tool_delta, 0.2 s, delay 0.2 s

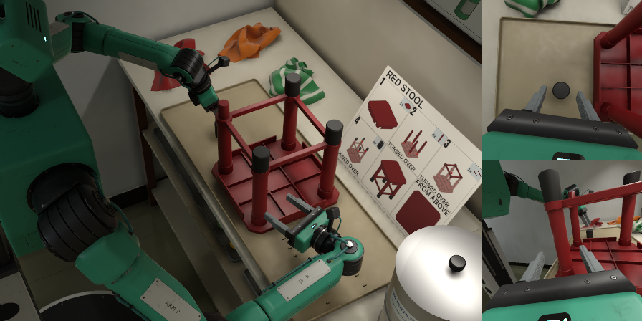R 94 1255 1029, -72 0 69, 69 0 72, 71. L -65 1280 1408, 38 92 13, 32 0 -95, 61. Base. Camera 1378, 0 73 69, 100 0 0

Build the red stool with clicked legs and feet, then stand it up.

R500500500 L498501510 B500500500
